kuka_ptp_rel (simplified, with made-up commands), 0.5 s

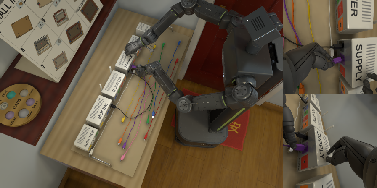R joints 83 38 -108 81 -144 25 -136, 669 -156 111, 37 -8 -93, 78 57 26, 0, tips 10 32 103, 13 51 105, 5 37 62, -8 33 55, -18 33 50. L joints 47 3 -59 68 29 -63 162, 607 -92 55, 50 -76 -42, -10 -53 84, 0, tips 11 -33 104, 13 -47 106, 6 -37 54, -8 -35 49, -18 -34 44. Torso joints 765. Base. Camera 549 707 1397, 1 -41 -91, -100 -8 3

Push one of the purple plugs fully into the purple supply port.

R: PTP_REL {A1 -0.26, A2 -0.10, A3 0.07, A4 -0.23, A5 -0.19, A6 -0.14, A7 0.08}
R: GRIP(23.1)
L: PTP_REL {A1 0.81, A2 -1.22, A3 0.30, A4 -2.91, A5 0.47, A6 1.06, A7 -1.14}
L: GRIP(0.1)
L: SET_thumb({thumb_x 0.7, thumb_y -2.6, thumb_z -1.3})
L: SET_index({index_x 0.9, index_y 2.7, index_z -1.2})
L: SET_ring({ring_x -0.6, ring_y -1.5, ring_z -1.0})
L: SET_little({little_x -0.5, little_y -1.6, little_z -1.4})
SET_base({forward -0.3, left 0.1, turn_left 0.02})
